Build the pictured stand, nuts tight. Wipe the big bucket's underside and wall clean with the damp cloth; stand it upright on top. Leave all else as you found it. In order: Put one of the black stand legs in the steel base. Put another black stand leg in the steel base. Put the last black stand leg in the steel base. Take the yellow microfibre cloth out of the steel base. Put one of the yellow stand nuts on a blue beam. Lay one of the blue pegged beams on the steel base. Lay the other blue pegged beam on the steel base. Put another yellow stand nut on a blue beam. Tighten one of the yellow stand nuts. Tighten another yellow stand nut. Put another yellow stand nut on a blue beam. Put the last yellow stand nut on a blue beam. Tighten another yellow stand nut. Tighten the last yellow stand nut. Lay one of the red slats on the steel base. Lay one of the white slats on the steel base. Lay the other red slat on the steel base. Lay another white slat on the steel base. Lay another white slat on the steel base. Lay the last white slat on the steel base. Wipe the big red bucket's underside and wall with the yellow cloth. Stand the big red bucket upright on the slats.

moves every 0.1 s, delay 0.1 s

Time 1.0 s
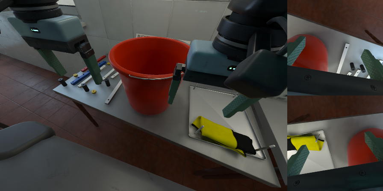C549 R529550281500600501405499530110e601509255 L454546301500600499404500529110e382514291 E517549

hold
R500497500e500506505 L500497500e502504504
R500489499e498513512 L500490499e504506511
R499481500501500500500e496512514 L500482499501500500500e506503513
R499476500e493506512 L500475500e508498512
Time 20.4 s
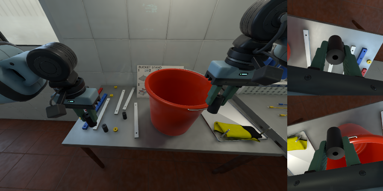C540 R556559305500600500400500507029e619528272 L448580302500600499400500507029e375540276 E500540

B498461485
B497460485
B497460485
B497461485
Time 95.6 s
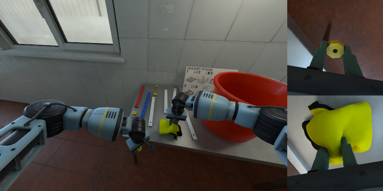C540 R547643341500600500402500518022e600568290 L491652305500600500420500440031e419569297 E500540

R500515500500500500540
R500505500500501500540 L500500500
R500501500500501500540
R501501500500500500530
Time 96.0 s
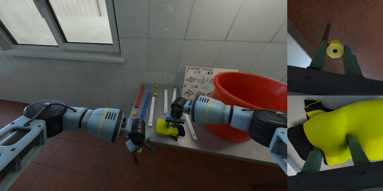C540 R547652341500600500402500517047e598571290 L491652303500600500420500440031e419569297 E500540

hold
hold
hold
hold
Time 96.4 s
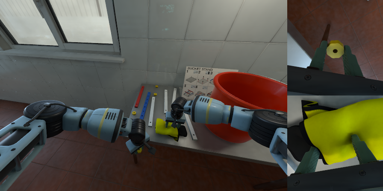C540 R547652341499600500402499518069e599571290 L491652303500600500420500440031e419569297 E500540

hold
R500497500
R500482500
R499465501500500500490
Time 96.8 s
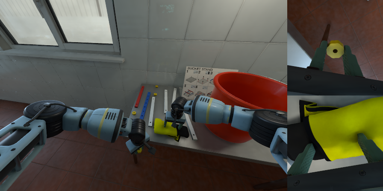C540 R547650341499600500402499518084e599571290 L491652303500600500420500440031e419569297 E500540

R493456506500502500466
R485457511500504500500
R475465520500506499500
R467473527500509499500
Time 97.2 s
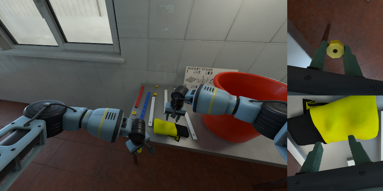C540 R542632345499600501402499522050e599563291 L491652303500600500420500440031e419569297 E500540

R464478530500510500500
R466479529500509500500
R470482525500508500500
R476486519500506500500
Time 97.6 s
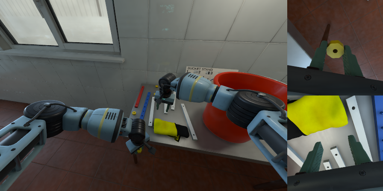C540 R529623356500600500406500534050e580559298 L491652303500600500420499440031e419569297 E500540

R487492511
R497497504501501500500
hold
hold
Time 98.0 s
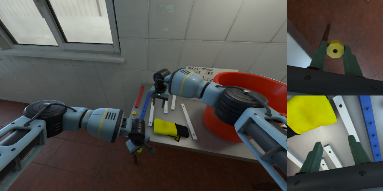C540 R523620361500600500408500540050e570558300 L491652303500600500420500440031e419569297 E500540

B501499501
B508497506
R500501500 B522494515
B536490525
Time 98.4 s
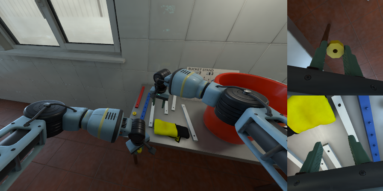C540 R523619361500600501408499540050e571558301 L491651303500600500420500440031e420569298 E500540

B547487532
B553486535
B552486535
B547487532
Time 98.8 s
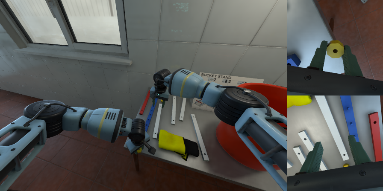C540 R522620361500600500408500540050e570558296 L491652302500600500420499440031e419569295 E500540

B536490525
B522494516
hold
hold
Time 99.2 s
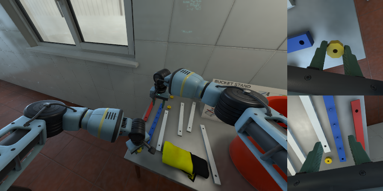C540 R522620360500600500408500540050e570558298 L491652302500600499420499440031e419569296 E500540

hold
hold
hold
hold
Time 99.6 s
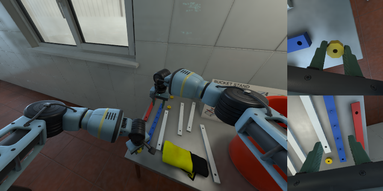C540 R523620361500600501408499540050e570558301 L491652303500600500420500440031e419569298 E500540

hold
R500499499
hold
hold
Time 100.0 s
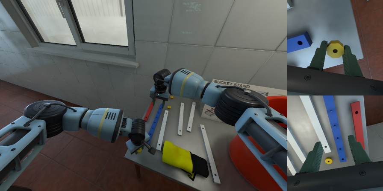C540 R523620361500600501408500540050e570558300 L491652303500600500420500440031e419569297 E500540

R499519497 L491485500
R498539494 L483469500
R497551492 L478460500
R497552493 L476458500e473471496
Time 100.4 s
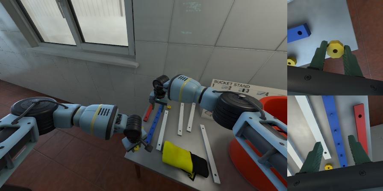C540 R522631359500600500408500540050e570562300 L486643303500600500420500440031e415565297 E500540

R498549494 L476457500
R498544495 L475456500
R499536497 L475456500
R499530499 L476456500
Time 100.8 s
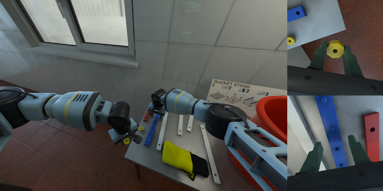C540 R521652357500600500408500540050e566573298 L475623303500600500420500440031e402553294 E500540

R500517500 L476456500e476473486
R500506500500500500469 L476457500
L476456501
L475457500
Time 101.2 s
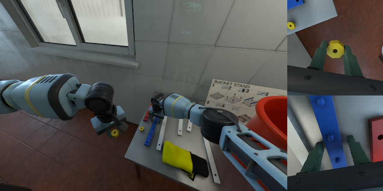C540 R521658357500600500408500540041e563578297 L465604303500600500420500440031e391543288 E500540

R500500500 L476457500
L476456500
L476456501e484479481
L476457501
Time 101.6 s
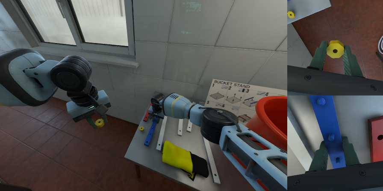C540 R521658357500600500408500540028e563578297 L454585303500600500420500440031e382535280 E500540

L476456500
R500497500 L476458500
R500481500500503500500 L480464500
R500462500500507500500 L485473500
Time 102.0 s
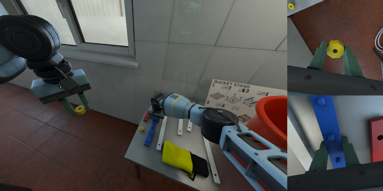C540 R521657357500600500408500540028e563578297 L443566303500600500420500440031e376528272 E500540

R501453501500512500500 L492485500
R501455500500516500500
R500455500500519500500
R500455500499519500500
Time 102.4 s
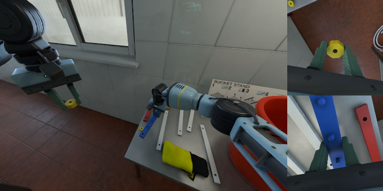C540 R521637357500600501419499558028e570568299 L440560303500600500420500440031e375526269 E500540

R501454500499519500500 L500500500
R500455500500518500500
R500456500500518500500
R500456500500518500500
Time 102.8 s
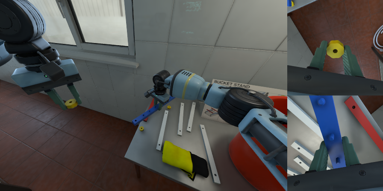C540 R521617357500600500439499579028e573558300 L440560303500600500420500440031e375526269 E500540

R500457500500518500500
R500456500500519500500
R500456500500519500500
R500455500500518500500
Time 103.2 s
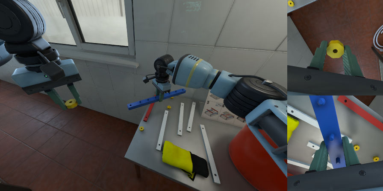C540 R521601357499600501461499592028e574549300 L440560303500600500420500440031e375526269 E500540

R501455500500518500500
R501456500500518500500
R504460500500518500500
R507463499499519500500
